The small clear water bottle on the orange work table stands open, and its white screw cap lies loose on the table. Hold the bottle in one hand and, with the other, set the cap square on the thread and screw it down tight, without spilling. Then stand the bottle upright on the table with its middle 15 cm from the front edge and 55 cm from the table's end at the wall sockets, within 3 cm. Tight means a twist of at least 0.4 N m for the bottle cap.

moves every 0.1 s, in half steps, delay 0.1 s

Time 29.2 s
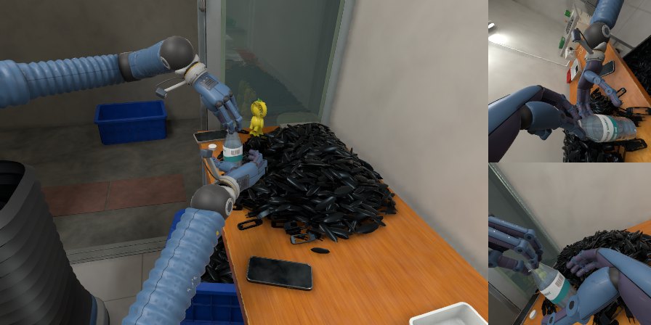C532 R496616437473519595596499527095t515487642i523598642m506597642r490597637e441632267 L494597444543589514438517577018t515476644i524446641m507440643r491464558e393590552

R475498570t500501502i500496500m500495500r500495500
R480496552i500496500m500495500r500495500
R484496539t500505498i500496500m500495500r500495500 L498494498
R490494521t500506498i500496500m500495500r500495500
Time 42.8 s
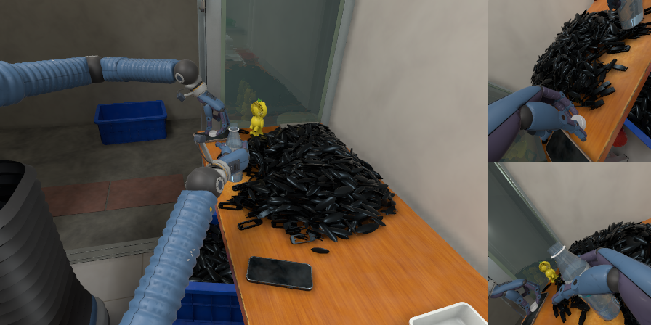C532 R491616453474517595596499527022t515521647i522563640m506554642r489563637e444644285 L476638516496600501400496508028t515478645i524435642m506436642r491465558e347601575

R498496500502500498500 L510390461500472500500e558468484
R498494500502500498500 L513390457500470500500e567468479
R498496500502500500500 L513392455500468500500e569466477
R498496500504500500500 L513400451502466500500e575464472
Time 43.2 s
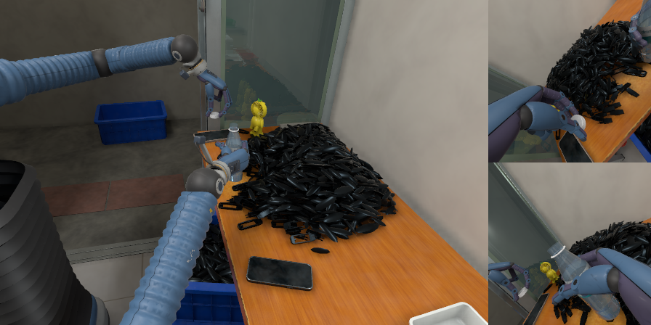C532 R491616453473515595596498527022t515521647i522563640m506554642r489563637e444645285 L478612507497600499401496486028t515478645i524435642m506436642r491465558e357593573

L516410441502464500500e586464463
L521426432502462500500e591466455
R498496498502500500500 L522442424500462500500e592468449
R498494500 L522452422500462500500
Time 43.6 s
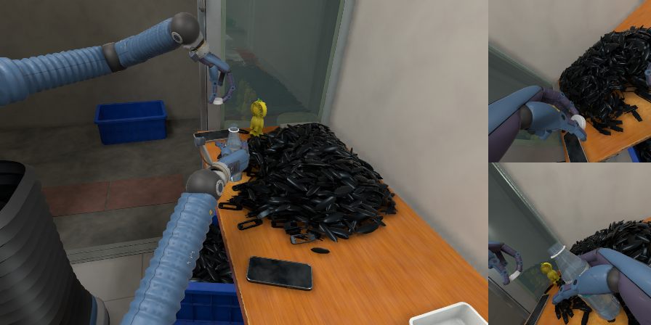C532 R491616453473513595596498527022t515521647i522563640m506554642r489563637e443646286 L482596495497600499408496460028t515478645i524435642m506436642r491465558e373585566

R496498500502500500500 L522460420502462500500e586458443
R498494500502500498500 L525462418502462500500e574422443
R498494500504500498500 L523460418502462500500e560394444
L522462420500462500500e553382437
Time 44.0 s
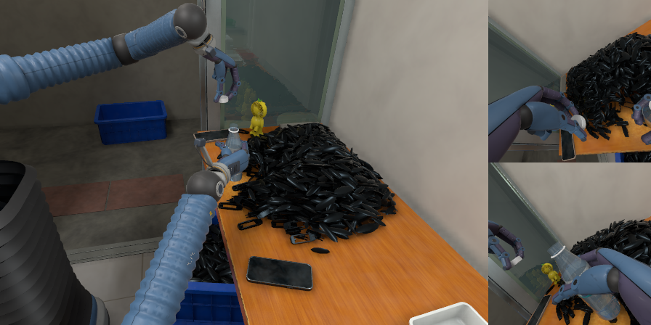C532 R491616454473512596596497527022t515521647i522563640m506554642r489563637e443648287 L487588478497600498423496436028t515478645i524435642m506436642r491465558e390574554

R496496500502500500500e500496502 L523472418500462498500e552386427
Re500504504 L525484416500462498500e551392419
R498500500502500500500 L525504414500464500500e549402411
R500496502 L524512420500468500500e544412410
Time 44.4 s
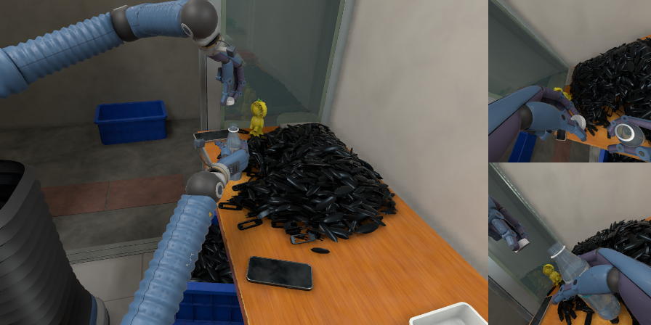C532 R491616454473510596596497527022t515521647i522563640m506554642r489563637e442649287 L492584461498600498444497417028t516478645i524435642m506436642r491465558e400549539

R498492502 L521514430502472498500e537426415
L514514445502478498500e530444427
L508512461500484498500e520456442
R496498502500500500500 L504508476498490500500e512472461
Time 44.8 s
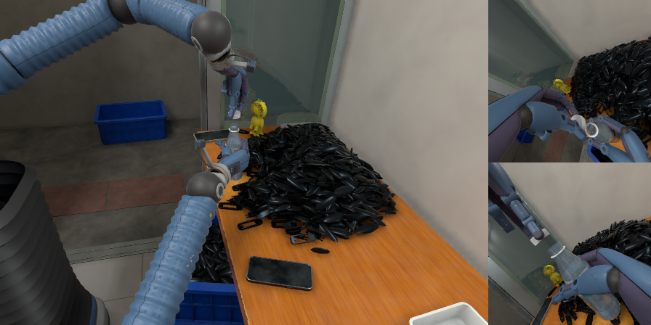C532 R491616454473509596596497527022t515521647i522563640m506554642r489563637e442650288 L497588447499600499461498408028t516478645i524435642m506436642r491465558e407531522

R498496504
hold
hold
hold
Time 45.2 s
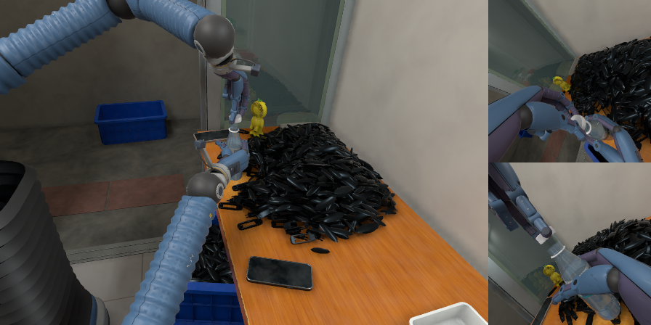C532 R491616454473508596596497527022t515521647i522563640m506554642r489563637e442650288 L497589445499600498464497407028t516478645i524435642m506436642r491465558e408527517

hold
hold
hold
hold
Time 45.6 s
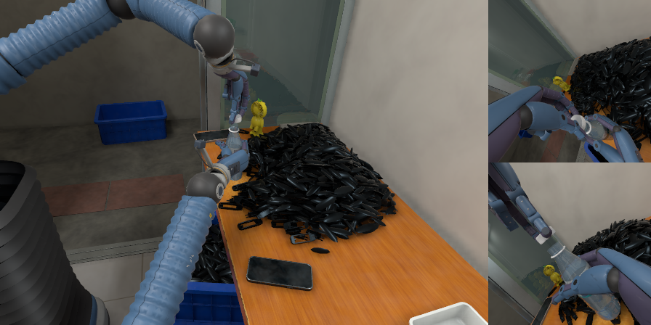C532 R491616454473508596596497527022t515521647i522563640m506554642r489563637e442650288 L497589444499600498463497407028t516478645i524435642m506436642r491465558e408527517

L496500504502500498500t502480499i498510497
L492506501503500494500t502479499
L490508501503500494500
L494506501
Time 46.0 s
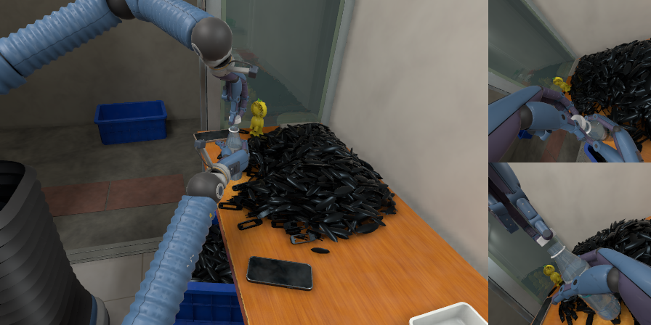C532 R491616454473508596596497527022t515521647i522563640m506554642r489563637e442650288 L497590445501600499463499407028t516478645i524435642m506436642r491465558e408527518

L496502502
R498496500 L498502500
hold
L498500502
